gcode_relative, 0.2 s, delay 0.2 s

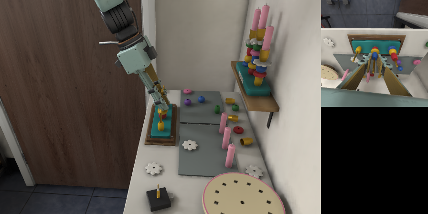R 652 550 99, 44 -6 -90, 13 99 0, 22. Base. Camera 711 -254 599, -7 84 -54, 100 8 -1

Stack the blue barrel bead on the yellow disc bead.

G91 G1 X0.0 Y0.0 Z-0.7 A0.0 B0.0 C0.0 S32.2
